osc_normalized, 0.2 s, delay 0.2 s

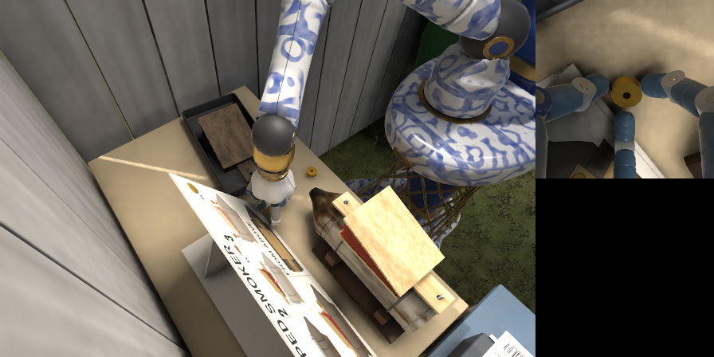R 524 -41 24, 0 0 -100, -56 83 0, 31, tips 0 -23 146, 20 12 146, -20 12 146. Base. Camera 731 279 719, -29 -47 -83, -85 53 -1

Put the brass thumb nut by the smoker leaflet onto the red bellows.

[0.001, 0.004, -0.005, 0.000, 0.000, 0.000, 0.92, 0.000, 0.081, -0.031, -0.094, -0.054, -0.042, 0.094, -0.054, -0.042, 0.000, 0.000, 0.000]
